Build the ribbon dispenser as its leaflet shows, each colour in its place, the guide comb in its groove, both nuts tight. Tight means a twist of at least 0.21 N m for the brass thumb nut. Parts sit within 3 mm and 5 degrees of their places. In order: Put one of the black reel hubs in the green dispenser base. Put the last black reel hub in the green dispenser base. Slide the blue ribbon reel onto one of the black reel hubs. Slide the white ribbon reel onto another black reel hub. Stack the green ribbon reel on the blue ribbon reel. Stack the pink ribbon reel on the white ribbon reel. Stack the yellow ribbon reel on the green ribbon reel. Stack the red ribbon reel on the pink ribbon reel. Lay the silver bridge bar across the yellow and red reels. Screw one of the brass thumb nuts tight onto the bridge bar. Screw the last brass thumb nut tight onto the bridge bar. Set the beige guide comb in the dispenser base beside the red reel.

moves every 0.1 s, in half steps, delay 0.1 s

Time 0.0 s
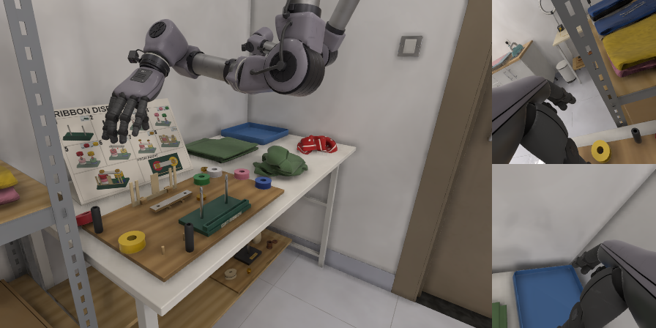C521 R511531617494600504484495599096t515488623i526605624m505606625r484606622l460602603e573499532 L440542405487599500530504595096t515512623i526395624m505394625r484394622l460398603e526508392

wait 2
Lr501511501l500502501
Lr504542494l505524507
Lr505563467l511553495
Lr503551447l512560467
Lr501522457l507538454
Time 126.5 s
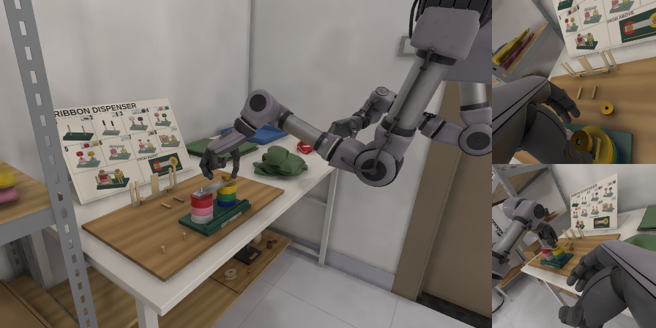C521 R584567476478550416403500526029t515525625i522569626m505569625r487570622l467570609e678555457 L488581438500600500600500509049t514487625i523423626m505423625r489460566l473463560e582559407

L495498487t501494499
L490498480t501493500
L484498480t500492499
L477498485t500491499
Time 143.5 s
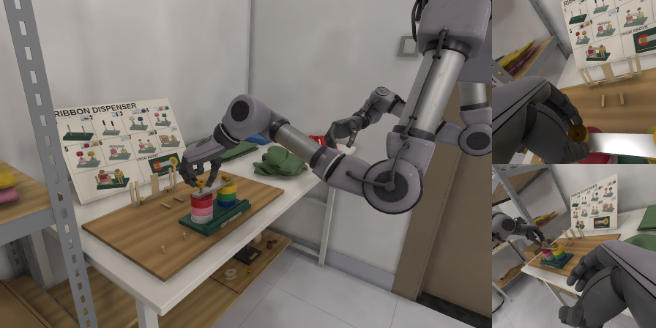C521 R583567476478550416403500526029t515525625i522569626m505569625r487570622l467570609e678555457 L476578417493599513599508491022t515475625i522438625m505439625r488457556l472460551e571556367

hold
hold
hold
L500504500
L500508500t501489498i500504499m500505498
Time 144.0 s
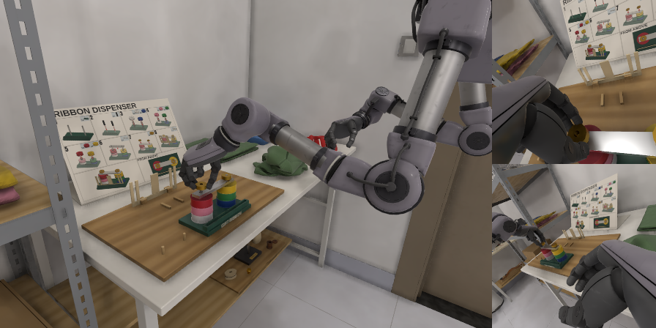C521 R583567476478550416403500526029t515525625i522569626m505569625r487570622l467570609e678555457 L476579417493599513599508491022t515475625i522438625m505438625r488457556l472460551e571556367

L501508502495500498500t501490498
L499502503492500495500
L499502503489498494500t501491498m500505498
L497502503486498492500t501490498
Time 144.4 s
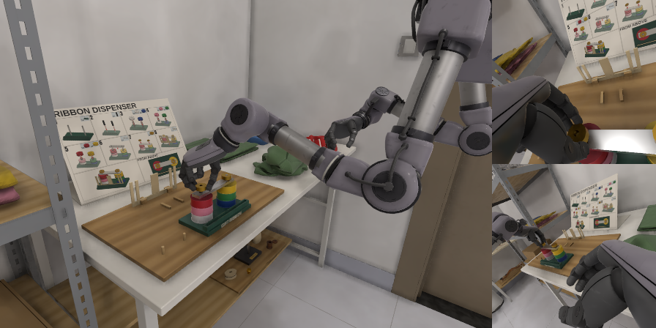C521 R583567476478550416403500526029t515525625i522569626m505569625r487570622l467570609e678555457 L476580417496600508600505491022t515475625i522438625m505438625r488457556l472460551e570556371

L498502505487500494500t501489497i500505498m500506497
L500502504490508495500t501487497i500506498
L499502503495546498500i500505499
L498502501497588499500
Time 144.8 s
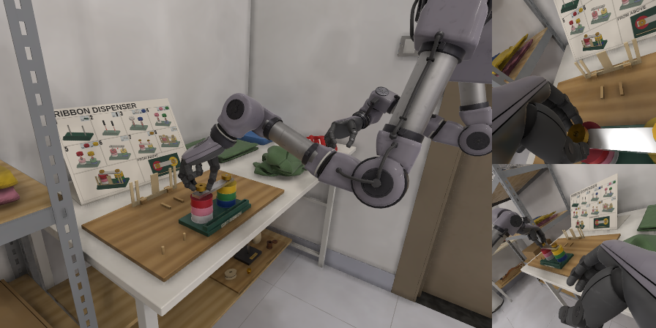C521 R583567476478550416403500526029t515525625i522569626m505569625r487570622l467570609e678555457 L476580417500600501599500486022t515475624i522439625m505439625r488457556l472460551e567556372

L499500498500608500500i500504499
L499500498500612500500t500490498i500503499m500504499
L497500499502612499500t499497500i500501500m500501500
L496500500502604499500t499500500i500501500m500499500
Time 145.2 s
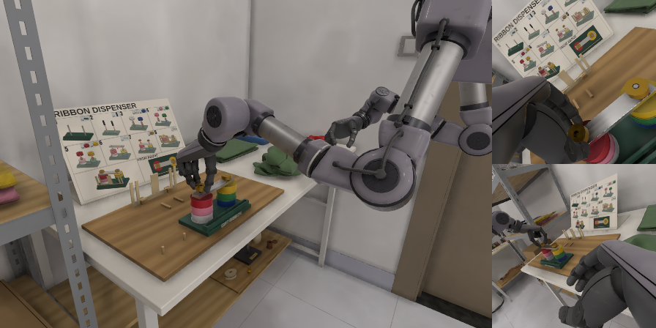C521 R583567476478550416403500526029t515525625i522569626m505569625r487570622l467570609e678555457 L476580417500600499560499420022t516476624i522438625m505439625r488457556l472460551e555544354

L480498503t499501500i500499500
L466496511502508499500m500499500
L467498519502480499500t499500499i500500499m500498500
L476498526502474499500t499501499i500497500m500496500
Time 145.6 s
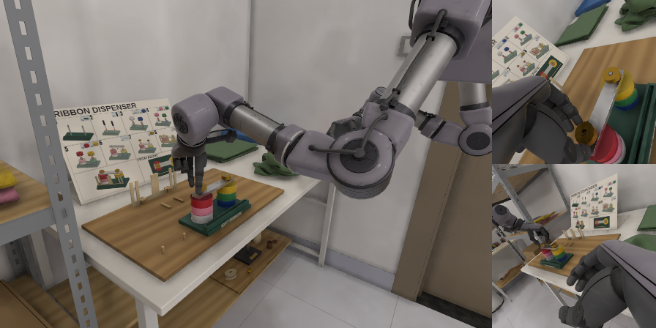C521 R583567476478550416403500526029t515525625i522569626m505569625r487570622l467570609e678555457 L471580419500600500535500406027t515480625i522438625m505438625r488457556l472460551e548542359

L487500528500474500500t500504499i501491500m500491500r500501503l500501502
L495500526501474502500t501507500i501487501m500488501r500502506l501502505
L502500523501476502500t503505500i501489501m500489501r500503507l501503505
L506500521500474500500r500501506l500502505
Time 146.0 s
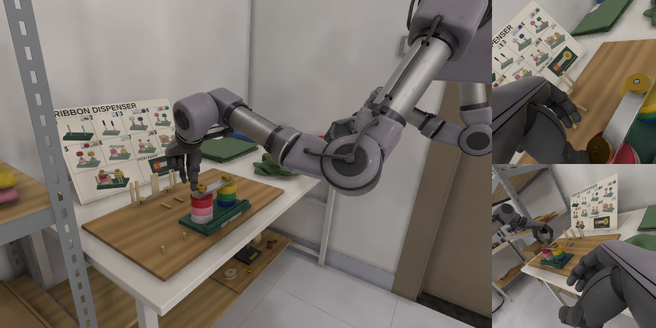C521 R583567476478550416403500526029t515525625i522569626m505569625r487570622l467570609e678555457 L468580423500600500550500413046t511488624i523427625m505427625r488459560l473461554e550546365

L513502518500474500500t507500500r500500504l500501504
L518502514502474499500t510499501r500500503l500500503
L525502510501472497500t513499501
L530504506501470497500t515499502
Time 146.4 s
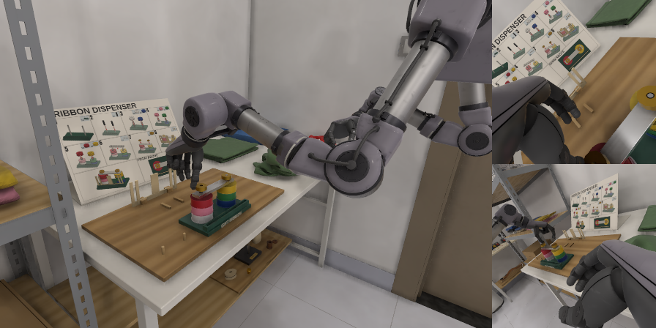C521 R583567476478550416403500526029t515525625i522569626m505569625r487570622l467570609e678555457 L469579425499600500565501424044t505483623i523423626m505423625r489460566l473463559e554549368

L532506499501470497500t516504501
L523506481499472498500t510509501
L509502473498474501500t504507500
L501498476500474500500t496500500
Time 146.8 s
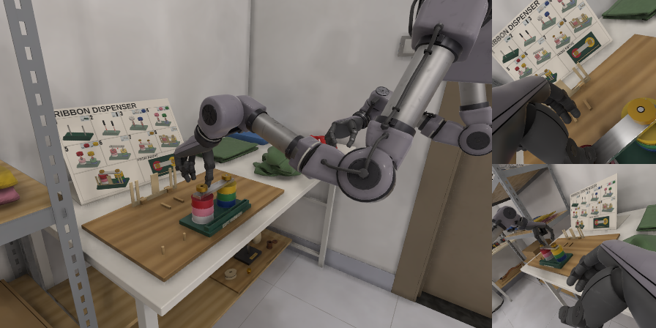C521 R584567476478550416403500526029t515525625i522569626m505569625r487570622l467570609e678555457 L474580423500600500577500436048t523487624i523423626m505423625r489460566l473463559e560552367

L498500477500474500500t495499500
L493500475500474500500t494498500
L486500473498476501500t492497500
L478500476498476501500t491496500
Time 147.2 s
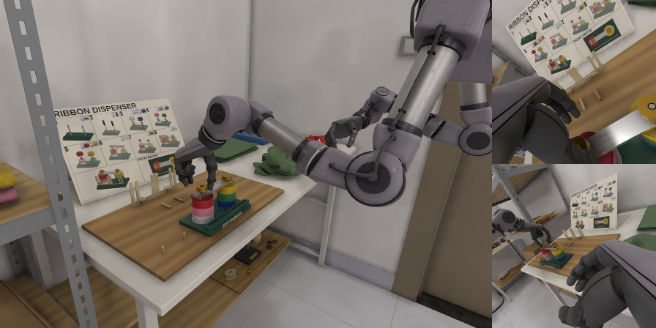C521 R584567476478550416403500526029t515525625i522569626m505569625r487570622l467570609e678555457 L473580419501600501588500452051t521489624i523423626m505423625r489460566l473463559e562552366

L475500484498476501500t491493500
L471498492501476502500t495491500
L474498499501476502500t498490500
L476498505500476500500t502490500
